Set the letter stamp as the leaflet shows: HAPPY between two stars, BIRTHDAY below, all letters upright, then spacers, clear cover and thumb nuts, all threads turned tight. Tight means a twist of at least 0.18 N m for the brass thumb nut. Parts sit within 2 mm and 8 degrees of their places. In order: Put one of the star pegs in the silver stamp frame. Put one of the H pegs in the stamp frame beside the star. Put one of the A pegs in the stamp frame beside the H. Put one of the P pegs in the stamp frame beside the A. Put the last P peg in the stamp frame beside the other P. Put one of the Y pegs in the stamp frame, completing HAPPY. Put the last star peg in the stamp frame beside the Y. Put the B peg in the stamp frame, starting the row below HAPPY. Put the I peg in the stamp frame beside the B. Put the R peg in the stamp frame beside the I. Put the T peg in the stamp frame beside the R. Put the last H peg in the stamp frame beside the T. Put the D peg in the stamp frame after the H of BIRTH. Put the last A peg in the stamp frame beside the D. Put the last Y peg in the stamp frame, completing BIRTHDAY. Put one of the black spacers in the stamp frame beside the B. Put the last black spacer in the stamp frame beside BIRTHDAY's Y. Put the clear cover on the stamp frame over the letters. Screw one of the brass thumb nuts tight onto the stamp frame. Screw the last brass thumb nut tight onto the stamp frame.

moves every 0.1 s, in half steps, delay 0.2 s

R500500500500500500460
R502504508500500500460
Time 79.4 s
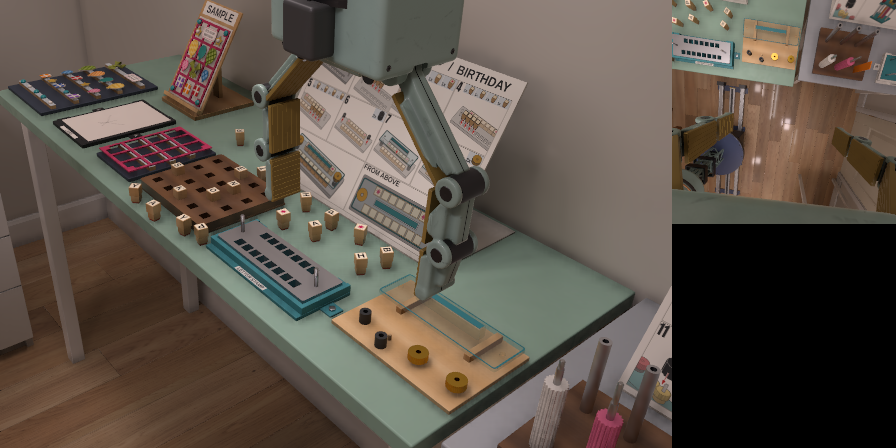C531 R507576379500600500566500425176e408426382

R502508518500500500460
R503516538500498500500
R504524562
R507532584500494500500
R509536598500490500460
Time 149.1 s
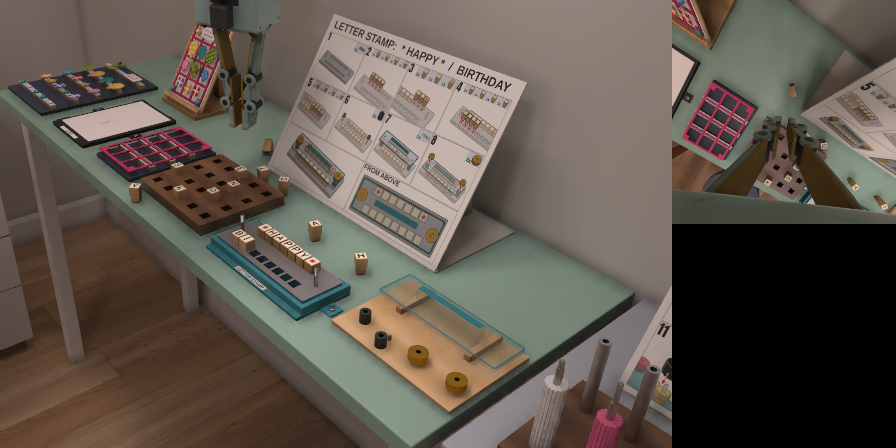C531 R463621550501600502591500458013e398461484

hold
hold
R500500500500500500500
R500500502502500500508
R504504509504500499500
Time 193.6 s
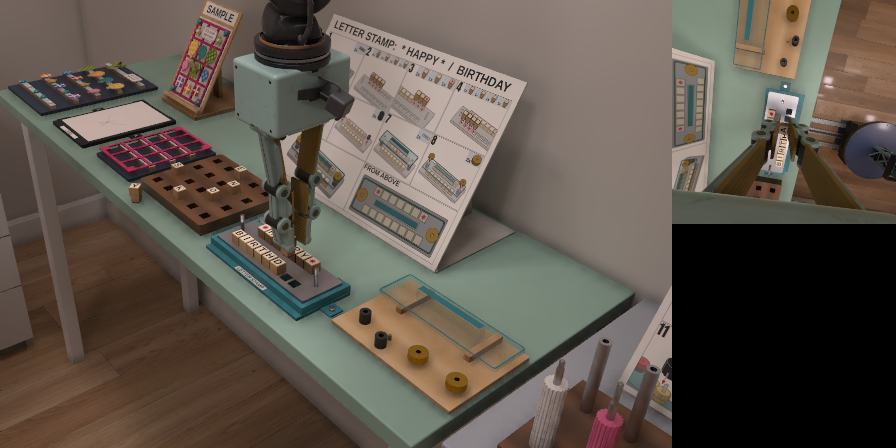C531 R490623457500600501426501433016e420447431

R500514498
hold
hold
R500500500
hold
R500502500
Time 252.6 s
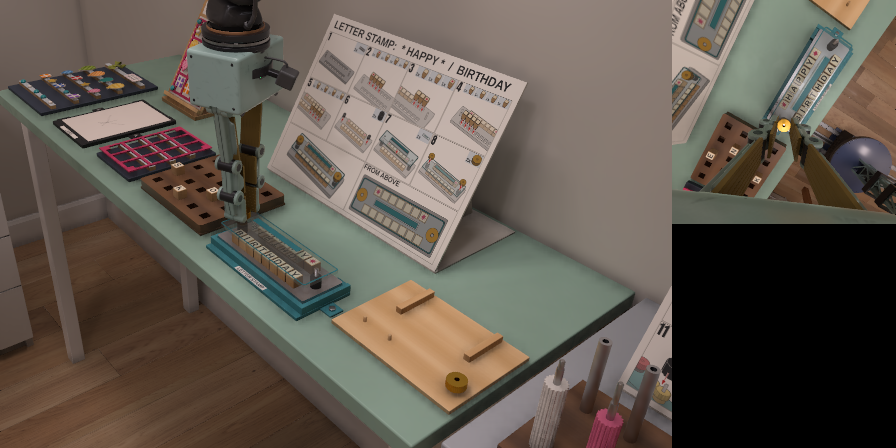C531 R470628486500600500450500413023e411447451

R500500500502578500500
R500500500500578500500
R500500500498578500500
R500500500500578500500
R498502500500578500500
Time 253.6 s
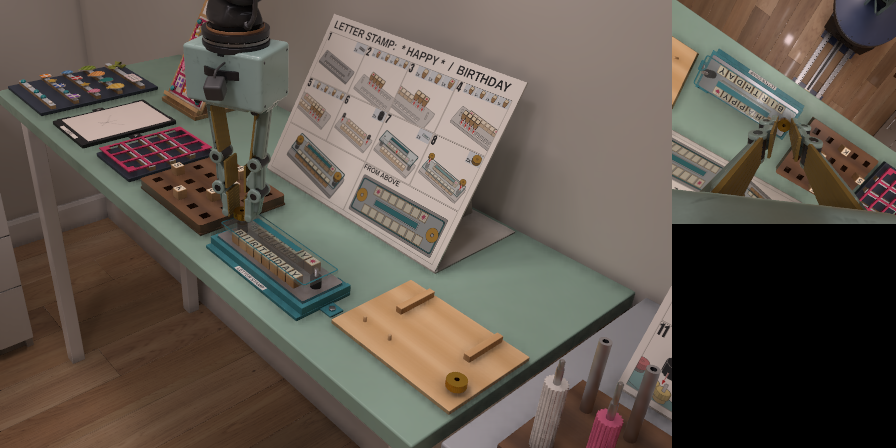C531 R470628486500600500412500547023e411448451

hold
hold
R500500500500500500510
R500500500500500500507
hold
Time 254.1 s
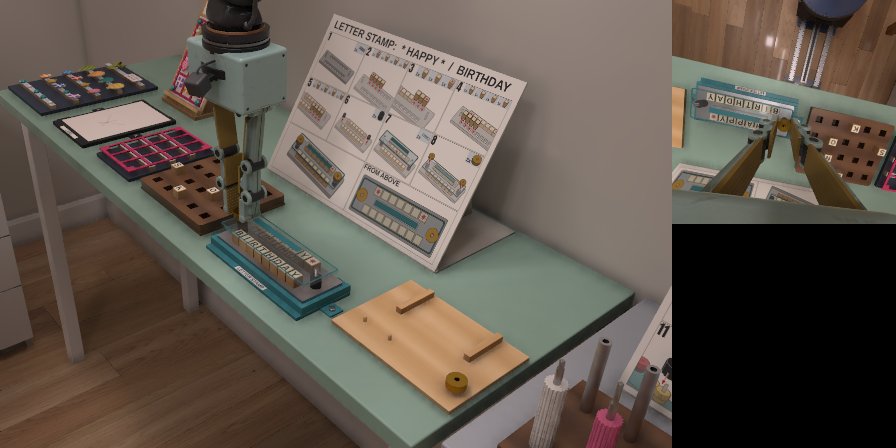C531 R470628486500600500429500570023e411448451

hold
R500500500500496500500
R500500500500470500500
R500500500500438500500
R500500500500424500500
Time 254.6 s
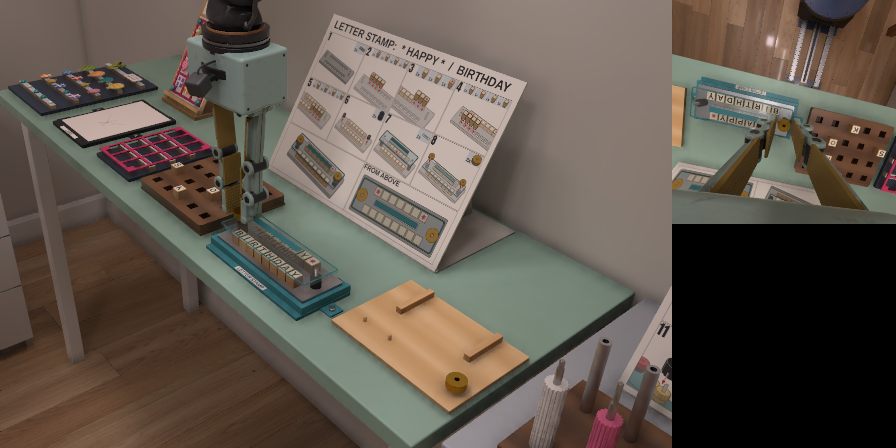C531 R470628486500600500426500567031e411448451

R500500500500422500500
R500500500500422500500
R500500500500422500500
R500500500500422500500
R500500500500420500500
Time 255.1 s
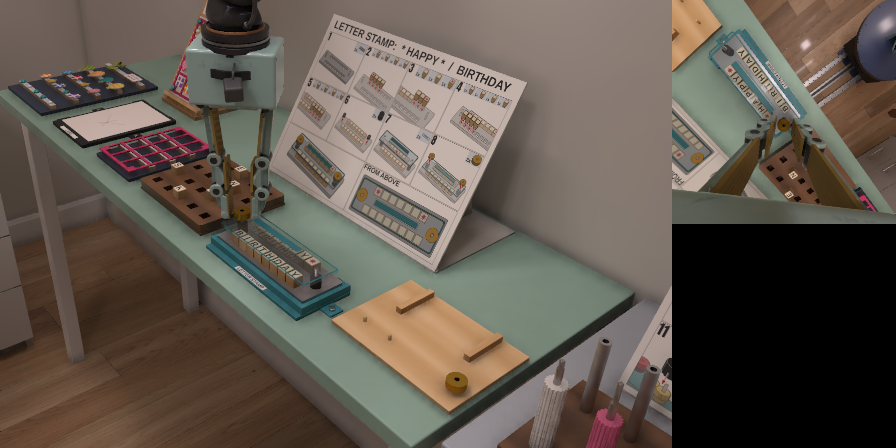C531 R470628486500600500400500508031e411447451

R500500500500420500500
R500500500500422500500
R500500500500422500500
R502500500500422500500
R502500500500422500500
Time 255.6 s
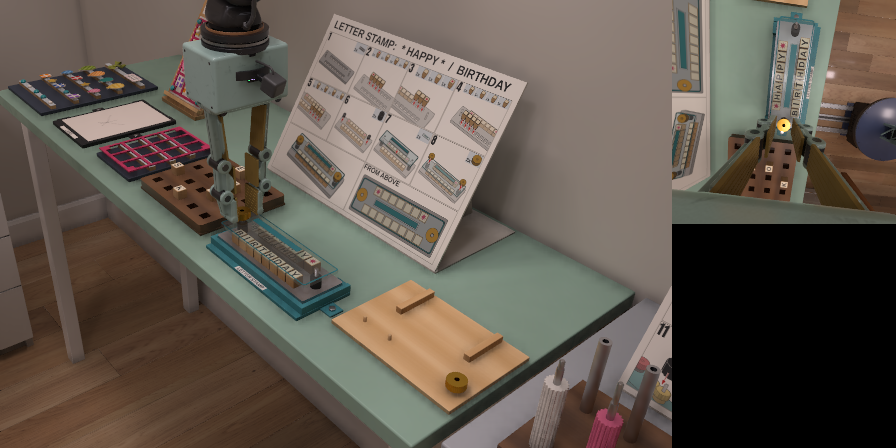C531 R470628486500600500428500430031e411447451

R500500500500422500500
R500500500500422500500
R500500500500422500500
R500502500500422500500
R500500500500422500500
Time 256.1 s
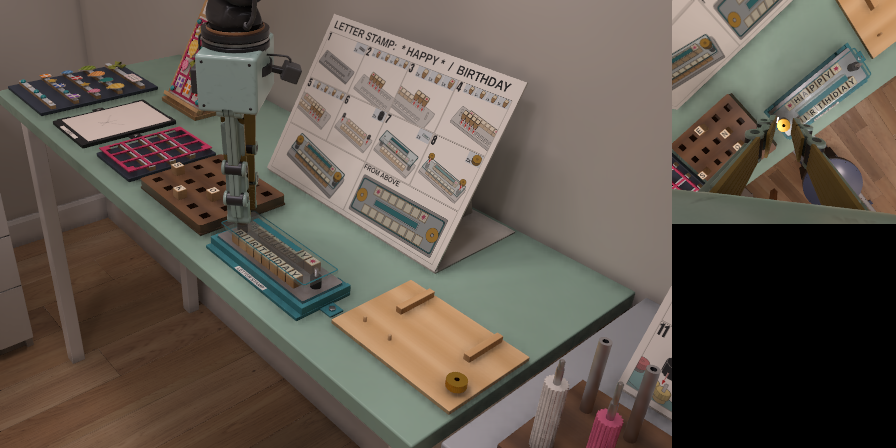C531 R470628486500600500497500400031e411447451

R500500500500422500500
R500500500500422500500
R500500500500422500500
R500500500500422500500
R500500502500422500500
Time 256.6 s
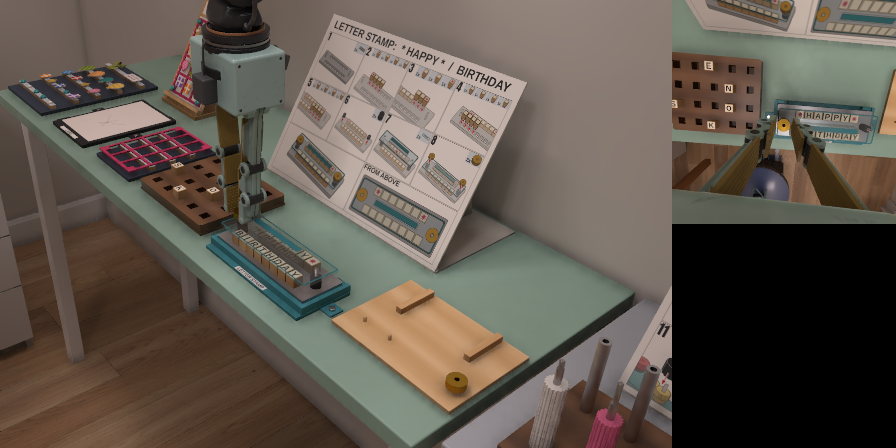C531 R470628486500600500567500426031e411447451

R498500502500422500500
R498500500500422500500
R500500498500422498500
R500500500500422498500
R500500500500420500500
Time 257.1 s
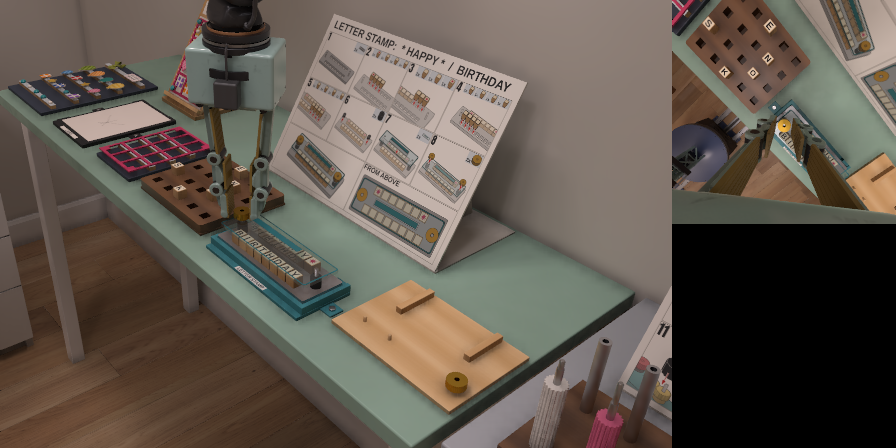C531 R470628486500600500600500492031e411448451

R500500500500422500500
R500500500500422500500
R500500500500422500500
R500500500500422500500
R500500500500422500500
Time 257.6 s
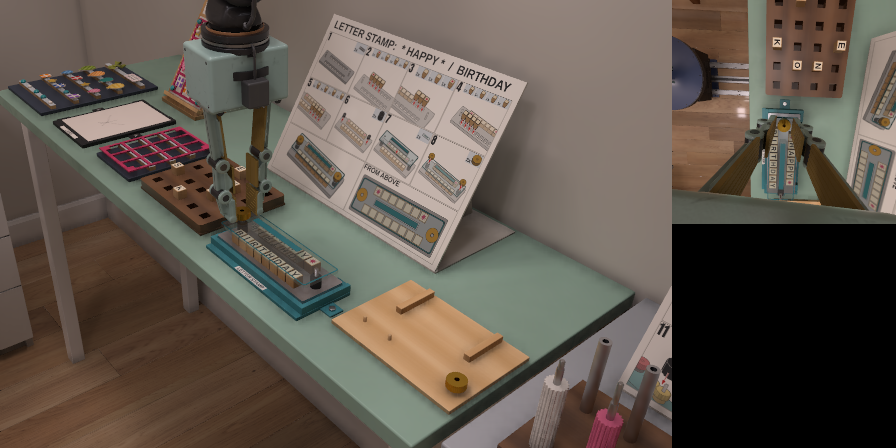C531 R470628486500600500577500564031e411447451

R500500500500422500500
R500500500500422500500
R500500498500422500500
R500500498500422500500
R500500500500432500500
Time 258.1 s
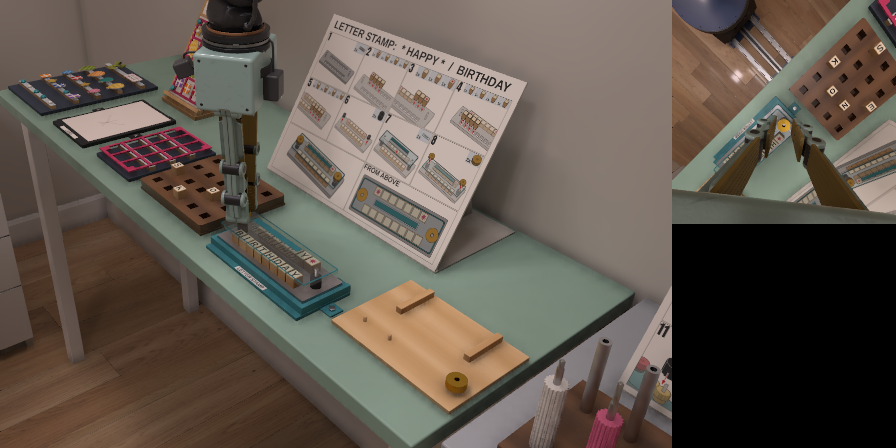C531 R470628486500600500511500599031e411448451

R500500500500462500500
R500500500
R500500500500500500500
hold
R500500500500500500487
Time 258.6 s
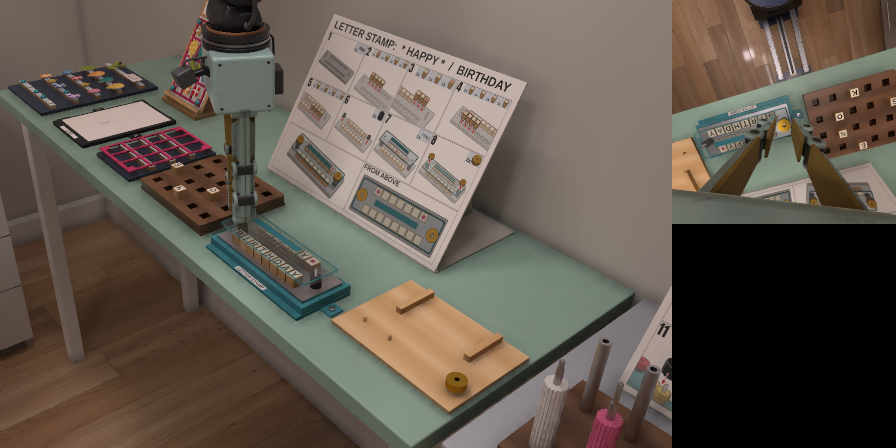C531 R470628486500600500471500596031e411448451

hold
hold
hold
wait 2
R500500500500510500490
R500500500500542500500
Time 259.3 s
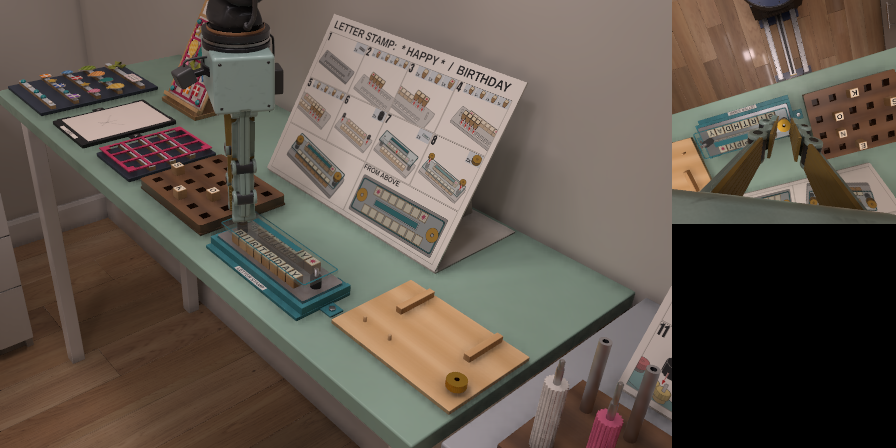C531 R470628486500600500471500596024e411448451

R500500500500568500500
R500500500500578500500
R500500500500578500500
R500500500500578500500
R500500500500578500500
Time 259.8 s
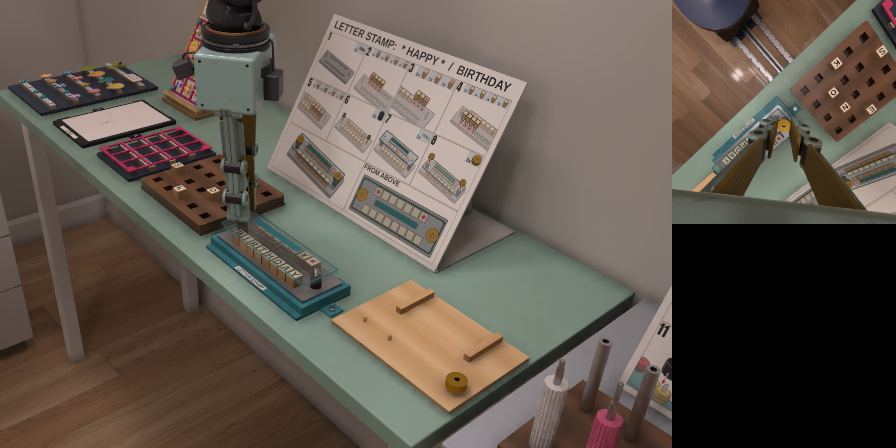C531 R470628486500600500523500597023e411448451

R500500500500578500500
R500500500500578500500
R500500500500578500500
R500500500500578500500
R500500500500580500500
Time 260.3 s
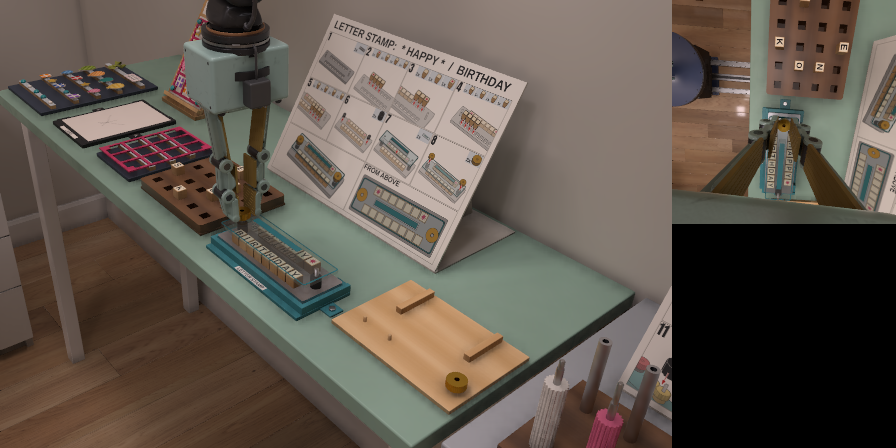C531 R470628486500600500584500554023e411448451

R500500500500580500500
R500500500500578500500
R500500500500578500500
R500500500500578500500
R500500500500578500500
